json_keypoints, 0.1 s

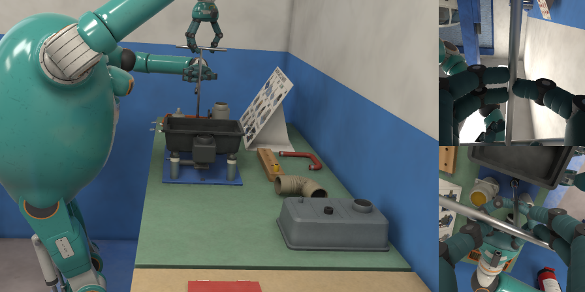R 445 83 386, 1 -1 -100, -99 -12 -1, 42, tips 0 -30 145, 12 26 146, -12 31 147. L 436 81 288, -28 -96 1, 96 -28 0, 1, tips 0 9 127, 12 -9 130, -12 -9 130. Base. Camera -34 -1387 572, 34 89 -32, 94 -33 7
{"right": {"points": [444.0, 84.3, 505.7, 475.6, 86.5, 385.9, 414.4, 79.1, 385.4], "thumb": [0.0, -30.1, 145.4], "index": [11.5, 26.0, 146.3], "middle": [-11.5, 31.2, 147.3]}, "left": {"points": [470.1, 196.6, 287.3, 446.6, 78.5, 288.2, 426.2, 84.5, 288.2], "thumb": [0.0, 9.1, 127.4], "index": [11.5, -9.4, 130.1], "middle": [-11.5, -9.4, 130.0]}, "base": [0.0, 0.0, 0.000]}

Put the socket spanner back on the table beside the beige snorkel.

{"right": {"points": [444.0, 84.3, 506.7, 468.0, 85.8, 386.8, 422.1, 79.8, 386.5], "thumb": [0.0, -24.1, 144.4], "index": [11.5, 24.0, 146.3], "middle": [-11.5, 24.2, 146.3]}, "left": {"points": [469.8, 196.2, 287.4, 445.7, 78.2, 288.3, 426.5, 83.9, 288.3], "thumb": [0.0, -9.8, 113.8], "index": [11.5, 8.8, 118.0], "middle": [-11.5, 8.8, 118.0]}, "base": [0.1, -0.1, 0.000]}
